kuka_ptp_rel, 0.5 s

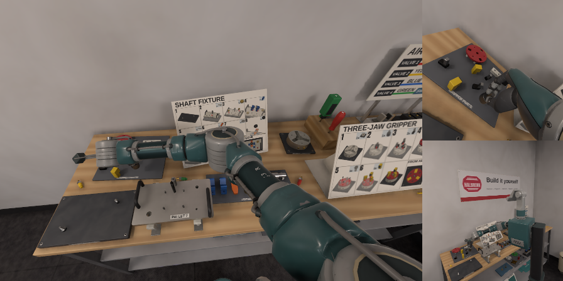R joints 70 2 -89 72 30 -79 86, 624 129 101, 6 -1 -100, 98 -16 6, 4, tips 15 36 124, 23 54 125, 6 55 125, -10 41 57, -22 42 52. Torso joints 824. Base. Head -20 47. Camera 130 -28 665, 64 -23 -73, -34 -94 0

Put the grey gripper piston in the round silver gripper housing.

PTP_REL {A1 0.16, A2 0.01, A3 0.17, A4 0.30, A5 0.11, A6 -0.36, A7 -0.04}
GRIP(0.0)
SET_ring({ring_x 0.6, ring_y 1.2, ring_z -1.3})
